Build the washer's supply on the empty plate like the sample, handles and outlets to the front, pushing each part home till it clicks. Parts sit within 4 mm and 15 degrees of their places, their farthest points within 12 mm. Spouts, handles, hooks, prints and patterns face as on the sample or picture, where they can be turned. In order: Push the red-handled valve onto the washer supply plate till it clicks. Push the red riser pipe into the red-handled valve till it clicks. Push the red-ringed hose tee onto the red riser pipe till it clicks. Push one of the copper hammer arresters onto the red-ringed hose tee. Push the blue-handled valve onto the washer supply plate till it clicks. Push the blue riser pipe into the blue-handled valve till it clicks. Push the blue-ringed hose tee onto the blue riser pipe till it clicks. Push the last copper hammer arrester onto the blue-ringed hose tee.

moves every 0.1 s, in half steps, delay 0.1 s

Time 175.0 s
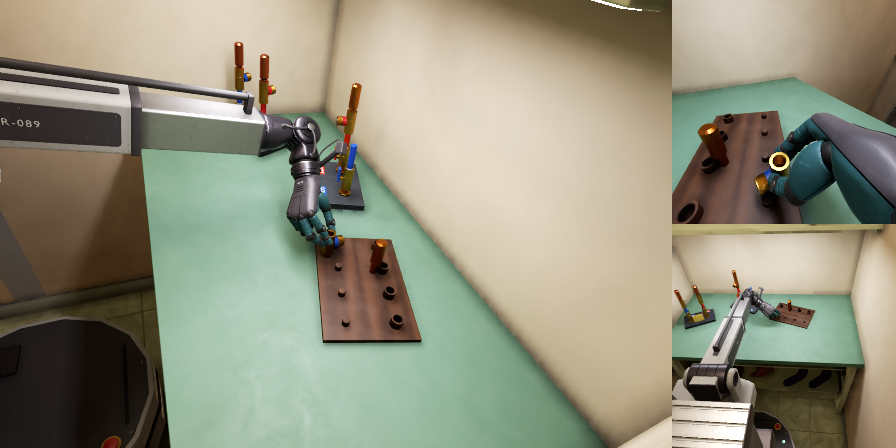C540 R519638402556580477462500408022t515528622i524564623m507565623r492531578l482532570e477596430

Ri498489497m499491496r500499496l502499496
Rr500499496l502500496
Rr500499496l501500496
Rm500492497r500499496l501499496
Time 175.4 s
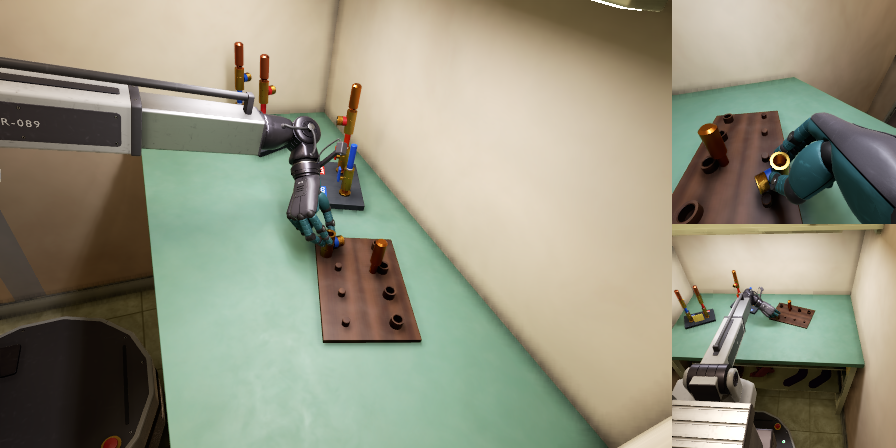C540 R519638402556580477462500408020t515529622i523563623m506564622r492530574l483531565e477596430

Rr500499496l500499496
R502498499r500499496l500500496
R502480499r500499496
R500460500500496500500i499490498r500499496l500501498
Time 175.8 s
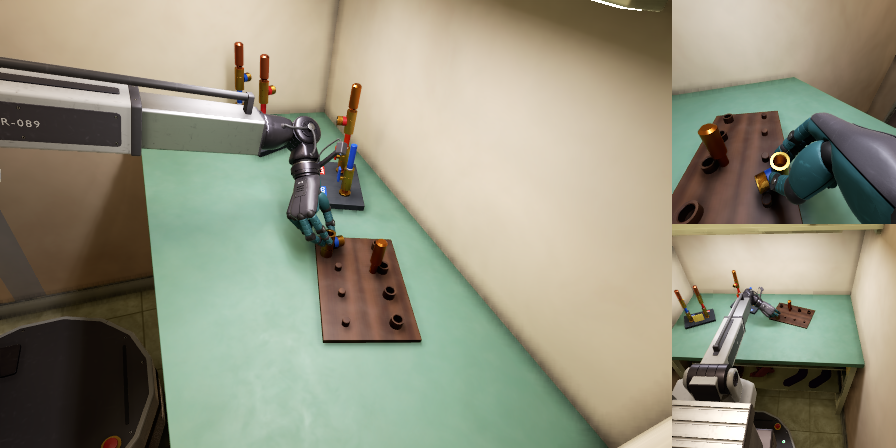C540 R519638402556580477462500408020t515529622i523563623m506564622r492529569l483530559e477596430

R501460502500484500500
R502470507500472500500t501518494r500500497
R503472511500464500500
R504472516500462500500
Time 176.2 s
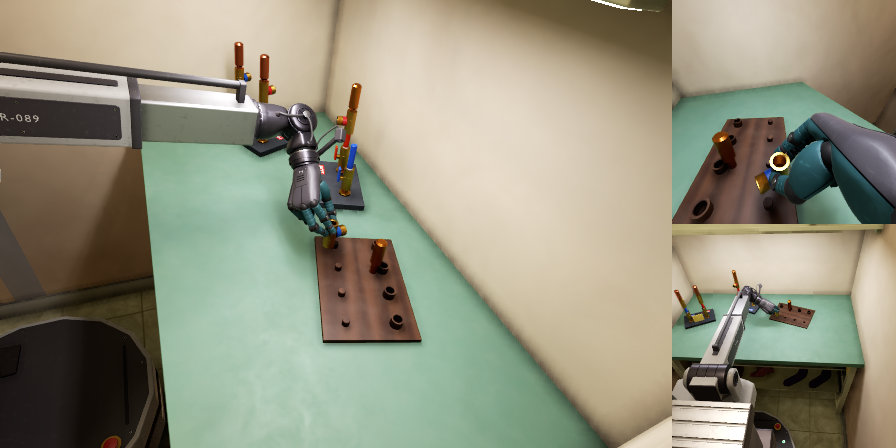C540 R519630403558580484473500404020t514529622i524562623m506564622r492528566l483531557e473590428

R505472518500462500500
R508472521502464501500
R508472523502464501500
R508472523500462500500t504518494r500501498
